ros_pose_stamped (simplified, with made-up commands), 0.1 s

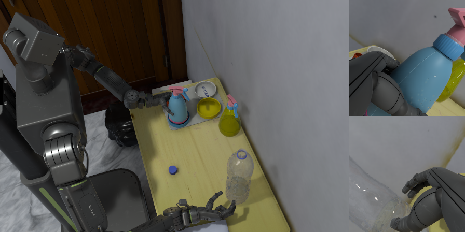R 536 -344 800, 85 53 0, 53 -85 0, 44, tips 12 11 105, 20 67 105, 5 68 106, -8 34 56, -18 33 50. L 483 115 795, 59 -76 -26, -79 -61 0, 71, tips 12 4 104, 17 -81 107, 3 -78 106, -11 -80 103, -23 -78 91. Base. Camera 316 -849 2083, 9 58 -81, 96 -26 -8
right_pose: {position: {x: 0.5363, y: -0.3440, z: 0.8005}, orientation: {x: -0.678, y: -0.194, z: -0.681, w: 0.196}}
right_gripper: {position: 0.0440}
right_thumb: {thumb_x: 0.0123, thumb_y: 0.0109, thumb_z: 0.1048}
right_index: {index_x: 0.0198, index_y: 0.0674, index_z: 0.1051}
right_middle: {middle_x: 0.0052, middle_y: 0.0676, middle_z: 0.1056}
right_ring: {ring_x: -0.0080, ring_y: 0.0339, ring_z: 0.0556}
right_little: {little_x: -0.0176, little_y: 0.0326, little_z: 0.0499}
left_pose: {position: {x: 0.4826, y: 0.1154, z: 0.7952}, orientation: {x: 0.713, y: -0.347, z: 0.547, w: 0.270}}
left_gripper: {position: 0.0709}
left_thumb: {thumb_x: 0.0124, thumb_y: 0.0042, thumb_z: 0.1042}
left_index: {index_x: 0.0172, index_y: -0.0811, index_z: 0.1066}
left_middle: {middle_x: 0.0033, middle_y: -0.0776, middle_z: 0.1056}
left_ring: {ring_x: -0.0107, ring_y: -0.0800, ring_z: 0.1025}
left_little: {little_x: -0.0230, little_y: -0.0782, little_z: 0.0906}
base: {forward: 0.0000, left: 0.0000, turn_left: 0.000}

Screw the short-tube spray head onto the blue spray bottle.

right_pose: {position: {x: 0.5362, y: -0.3440, z: 0.8006}, orientation: {x: -0.678, y: -0.194, z: -0.681, w: 0.196}}
right_thumb: {thumb_x: 0.0123, thumb_y: 0.0109, thumb_z: 0.1049}
right_index: {index_x: 0.0198, index_y: 0.0675, index_z: 0.1051}
right_middle: {middle_x: 0.0052, middle_y: 0.0675, middle_z: 0.1056}
right_ring: {ring_x: -0.0080, ring_y: 0.0340, ring_z: 0.0557}
right_little: {little_x: -0.0175, little_y: 0.0326, little_z: 0.0500}
left_pose: {position: {x: 0.4824, y: 0.1153, z: 0.7886}, orientation: {x: 0.713, y: -0.347, z: 0.547, w: 0.270}}
left_gripper: {position: 0.0561}
left_thumb: {thumb_x: 0.0137, thumb_y: -0.0255, thumb_z: 0.1042}
left_index: {index_x: 0.0174, index_y: -0.0707, index_z: 0.1084}
left_middle: {middle_x: 0.0038, middle_y: -0.0691, middle_z: 0.1051}
left_ring: {ring_x: -0.0099, ring_y: -0.0766, ring_z: 0.1025}
left_little: {little_x: -0.0231, little_y: -0.0782, little_z: 0.0908}
